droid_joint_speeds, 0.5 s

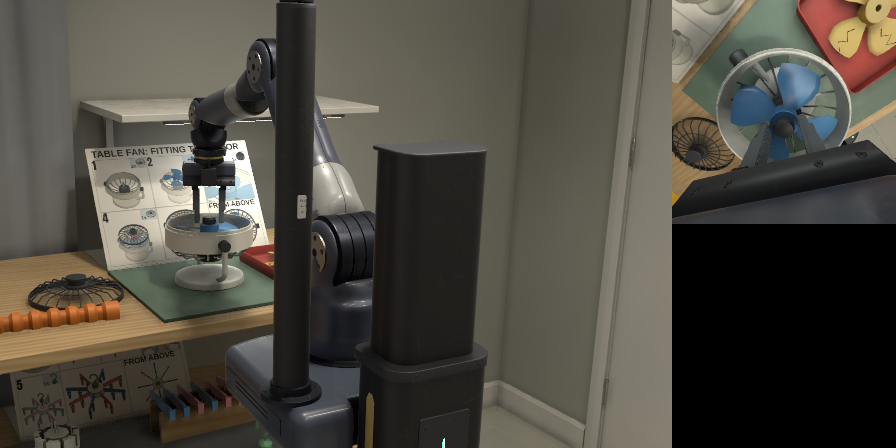R joints -3 46 59 0 75 -157, 618 32 995, -1 1 -100, -34 -94 0, 40. Torso joints 508. Base. Camera -1064 634 1416, 85 -46 -24, -47 -88 3

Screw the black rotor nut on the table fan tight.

[0.00, 0.00, 0.01, -0.01, -0.02, 0.00, 1.00, 0.000, 0.000, 0.000, 0.000]
